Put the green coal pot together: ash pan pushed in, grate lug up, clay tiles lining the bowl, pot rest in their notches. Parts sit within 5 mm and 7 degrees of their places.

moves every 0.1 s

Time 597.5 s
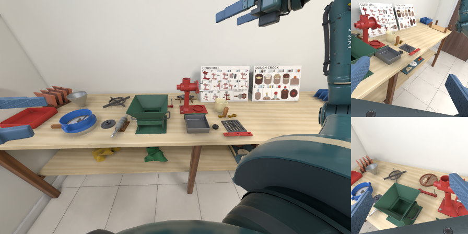C536 R539493365438528573577503564110e607542309 L431533300583520552553500415110e383580223 E468536

R500500500500500500495
R498507502498501499500
R495518505495502499485
R492532508491503498500
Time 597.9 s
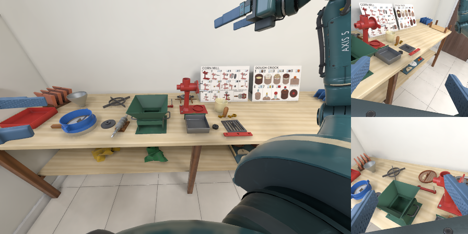C536 R538496366440531573578504563097e607543309 L431533300583519552553500415110e383580223 E468536

R490543511488505498488
R488549513487506497500
R487551514486507498488
R487552514486508499500
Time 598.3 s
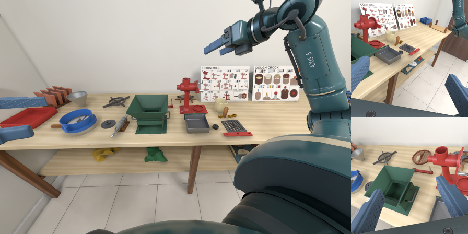C536 R533518372448548570584514553074e605548311 L431533300583520552553500415110e383580223 E468536

R487552514486509500488
R486552514487510501500
R486551514488511502487
R487550515489512503500e498498502
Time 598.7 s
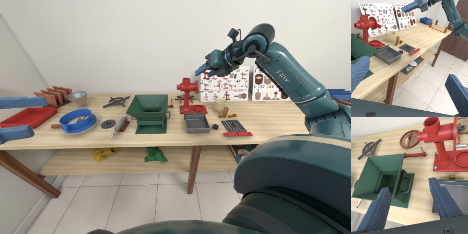C536 R527540378457560568590524536053e605550311 L431533300583520552553500415110e383580223 E468536

R487549515489513504487e491510509
R487549514491513503500e485522513
R487551514492512500488
R489551513493510496500
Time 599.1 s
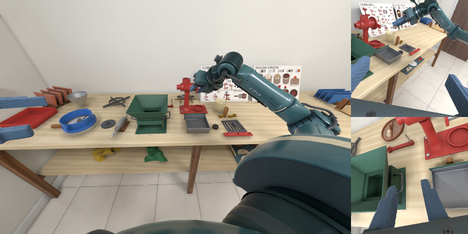C536 R522560384468568566594529516032e600556315 L431533300583520552553500415110e383580223 E468536

R490551513494508494494
R491552513495507491500
R492553512496505489500
R493551511497504487500
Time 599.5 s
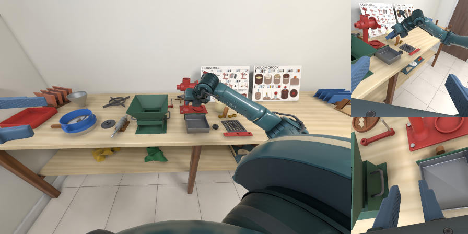C536 R519579389481575564598519507028e590567320 L431533300583520552553500415110e383580223 E468536

R494548510497502487500
R495540508498501488500
R497531506498501490500
R498519504499500494500
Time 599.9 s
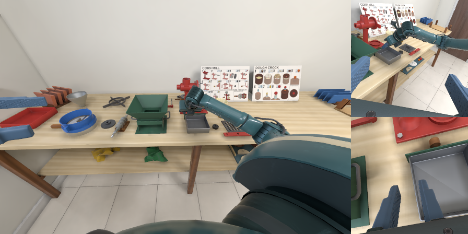C536 R517598392497579561600501504028e582573323 L431533300583520552553500415110e383580223 E468536

R499508502500500497500
hold
hold
R500501500
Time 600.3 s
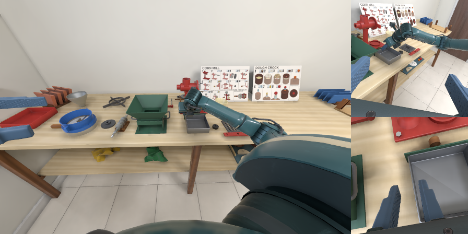C536 R516599393498579561600500504028e581574323 L431533300583520552553500415110e383580223 E468536

R501510499
R501521498499501501500
R501530500
R500532503500501501500
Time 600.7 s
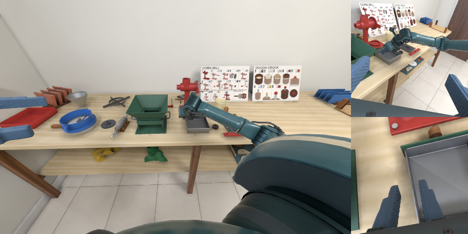C536 R517608393498580560600501503028e581576321 L431533300583520552553500415110e383580223 E468536

R500528504
R500520504
R500513503
R500509502
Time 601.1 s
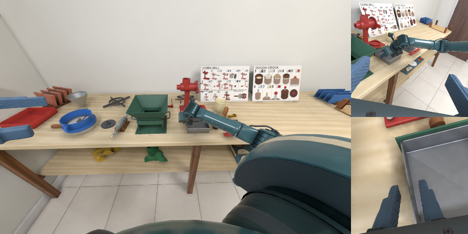C536 R517615394498579561600501502028e581579320 L431533300583520552553500415110e383580223 E468536

R499508501
R500508501
R500508502
R500508502
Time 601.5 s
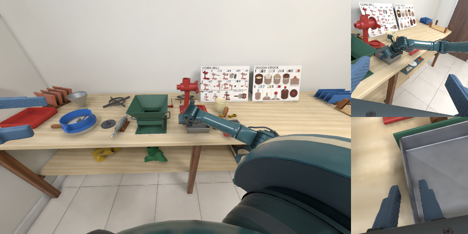C536 R517619395498579561600501502028e580580320 L431533300583520552553500415110e383580223 E468536

R500508502
R500507501
R500504501
hold
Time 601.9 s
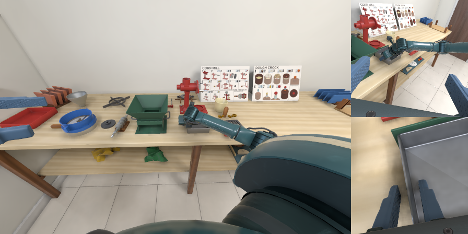C536 R517621395498579561600501502028e580581319 L431533300583520552553500415110e383580223 E468536

R500500500
R500500500500500500472
hold
hold
hold
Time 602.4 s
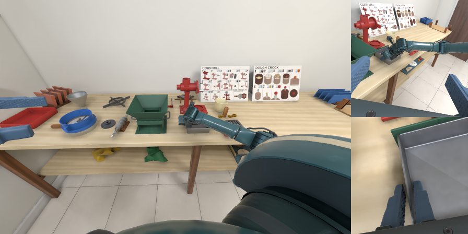C536 R517621395498579561600501502010e580581319 L431533300583520552553500415110e383580223 E468536

hold
hold
R500498500
R500490500
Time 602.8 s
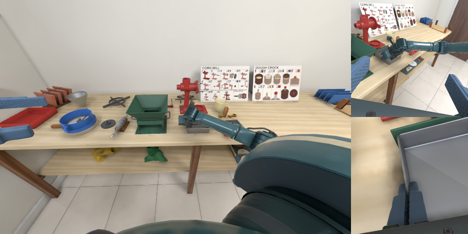C536 R517621395498579561600501502003e579581319 L431533300583520552553500415110e383580223 E468536

R500480499
R502469491502496500500
R503464481504490499500
R505465472506486500500
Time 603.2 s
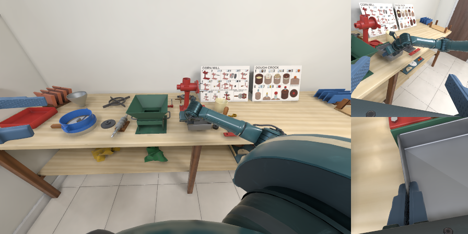C536 R517610392494578562600501508003e585576319 L431533300583520552553500415110e383580223 E468536

R505469468506483500500
R506473465506482501500
R506474465507482501500
R505476466507483500500
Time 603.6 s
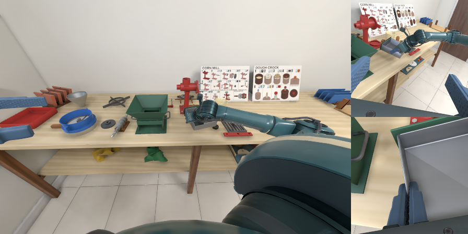C536 R519599378477572565595501532003e601561312 L431533300583519552553500415110e383580223 E468536

R504478468506484500500
R503483473505487500500
R502488479503490500500
R501494489
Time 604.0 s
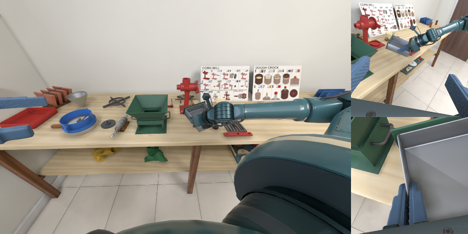C536 R521592367465568565588499548003e608535306 L431533300583519552553500415110e383580223 E468536

R501497497501498500500
hold
hold
hold
B500499500
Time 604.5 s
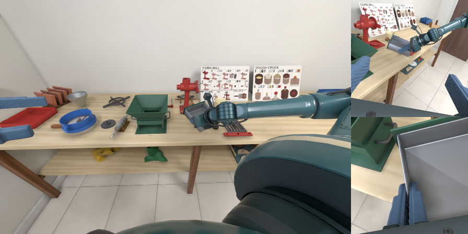C536 R521591366463567564586499551003e609532305 L431533300583520552553500415110e383580223 E468536

B500496499
B501492499
B501489498
B501486498
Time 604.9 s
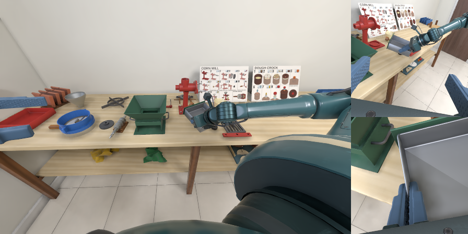C536 R521591366463567564586499551003e609532305 L431533300583520552553500415110e383580223 E468536

B501484497
B502481497
B502478496
R500500500 B502475495
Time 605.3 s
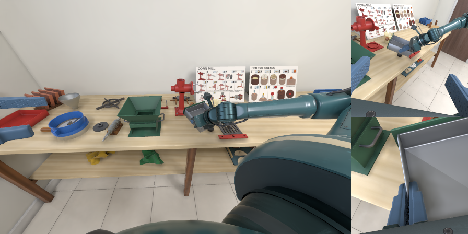C536 R521591366463567564586499551003e609532305 L431533300583519552553500415110e383580223 E468536

B502472495
B503470495
B503468495
B503467494
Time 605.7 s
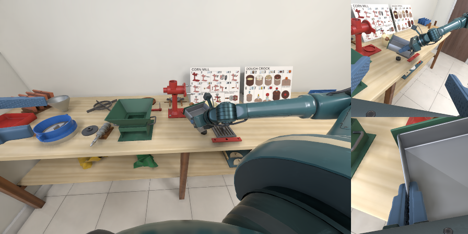C536 R521592366463567564586499551003e609532305 L431533300583520552553500415110e383580223 E468536

B502465494
B503463493
B503462493
B503461493
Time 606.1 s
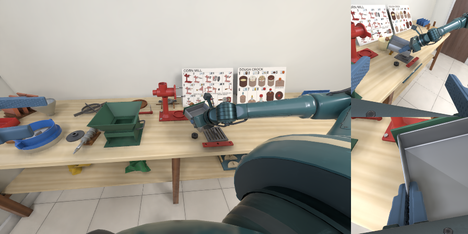C536 R521591366463567564586499551003e610532307 L431533300583519552553500415110e385580225 E468536

B503460493
B503459493
B504458493
B504458493
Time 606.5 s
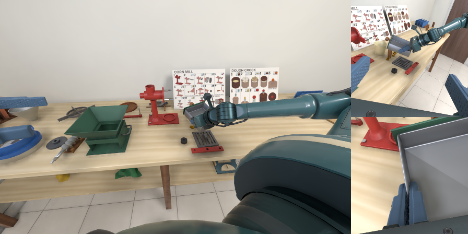C536 R521592366463567564586499551003e609532305 L431533300583520552553500415110e383580223 E468536

B503459493
B503459493
B503459493
B503460493
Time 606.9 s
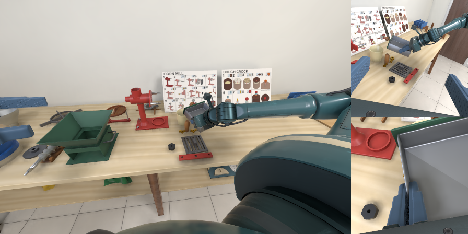C536 R521591366463567564586499551003e609532306 L431533300583519552553500415110e383580223 E468536

B503462493
B503463493
B503464494
B503466494
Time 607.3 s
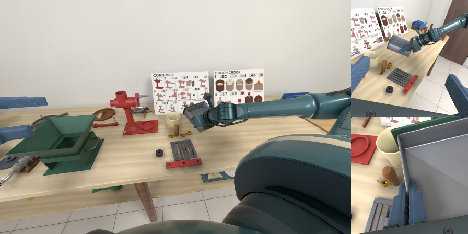C536 R521592366463567564586499551003e609532305 L431533300583520552553500415110e383580223 E468536

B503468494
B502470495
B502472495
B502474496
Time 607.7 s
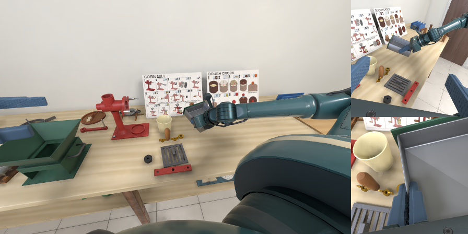C536 R521592366463567564586499551003e609532305 L431533300583520552553500415110e383580223 E468536

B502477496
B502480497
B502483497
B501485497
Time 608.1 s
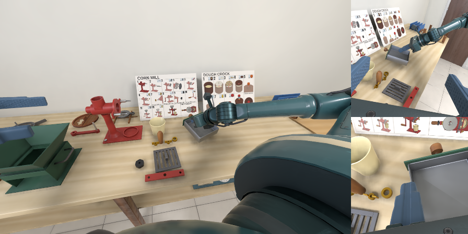C536 R521591366463567564586499551000e609532306 L431533300583520552553500415110e384580224 E468536

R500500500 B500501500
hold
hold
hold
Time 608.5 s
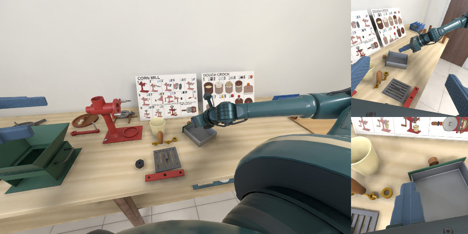C536 R521591366463567564586498551000e610532306 L431533300583519552553500415110e384580224 E468536

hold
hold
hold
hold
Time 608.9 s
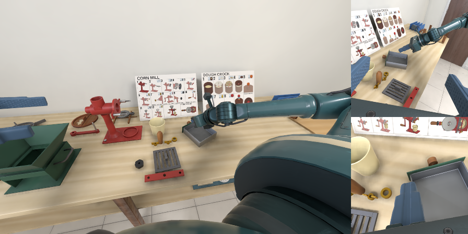C536 R521591366463567564586498551000e609532306 L431533300583519552553500415110e384580223 E468536

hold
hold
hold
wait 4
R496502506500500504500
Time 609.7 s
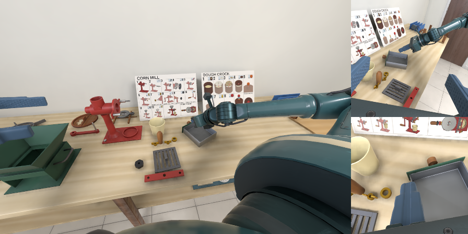C536 R521591366463567564586499551000e609532305 L431533300583520552553500415110e383580223 E468536

R492504513500500509510
R489505519500501514508
R487506522500501517510
R485507525499501519500
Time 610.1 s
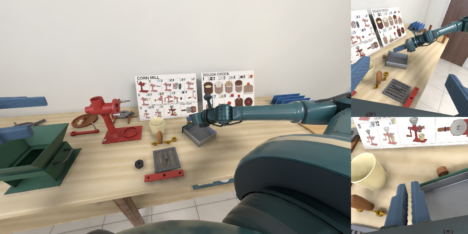C536 R516593374450558565585517550010e608539307 L431533300583520552553500415110e383580223 E468536

R484507526499501519506
R484506526498501519500
R485505526497502519504
R485505526495502519500
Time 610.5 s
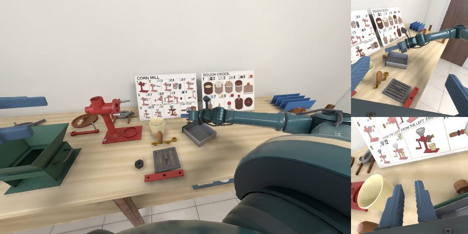C536 R509596385438545564578542547018e605553309 L431533300583520552553500415110e383580223 E468536

R485505526493503518503
R486504525491503517500
R487503523489503515504
R489501520486503512500
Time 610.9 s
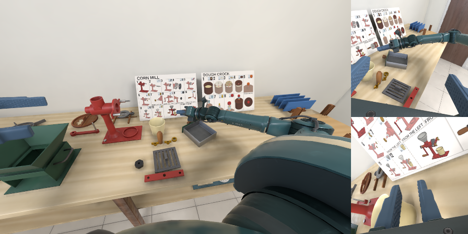C536 R503598395430538561567565536025e599563313 L431533300583520552553500415110e383580223 E468536

R491500517484502509504
R494498512482502505500
R496498507481501501503
R497497502480501498500
